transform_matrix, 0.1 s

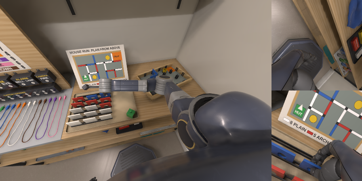R 552 10 925, 5 20 -98, 98 -22 0, 4, tips 15 36 124, 24 54 126, 7 55 125, -10 40 64, -21 39 58. L 99 251 686, 6 -99 -14, -40 -15 90, 96, tips 15 12 123, 21 -106 124, 4 -106 125, -13 -107 122, -28 -104 102. Base. Head -25 52. Camera 100 -31 1467, 55 -26 -79, -42 -91 0
right matrix: 0.215 0.975 0.048 0.552 0.955 -0.221 0.199 0.010 0.205 0.002 -0.979 0.925; gripper: 0.004; thumb: 0.015 0.036 0.124; index: 0.024 0.054 0.126; middle: 0.007 0.055 0.125; ring: -0.010 0.040 0.064; little: -0.021 0.039 0.058
left matrix: 0.914 -0.401 0.065 0.099 0.003 -0.152 -0.988 0.251 0.406 0.903 -0.138 0.686; gripper: 0.096; thumb: 0.015 0.012 0.123; index: 0.021 -0.106 0.124; middle: 0.004 -0.106 0.125; ring: -0.013 -0.107 0.122; little: -0.028 -0.104 0.102
base: 0.000 0.000 0.000
head: -0.435 0.913

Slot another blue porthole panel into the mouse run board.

right matrix: 0.215 0.976 0.047 0.552 0.955 -0.220 0.200 0.010 0.206 0.002 -0.979 0.964; gripper: 0.000; thumb: 0.015 0.038 0.124; index: 0.023 0.052 0.126; little: -0.022 0.039 0.058
left matrix: 0.914 -0.401 0.065 0.098 0.003 -0.152 -0.988 0.251 0.406 0.903 -0.138 0.686
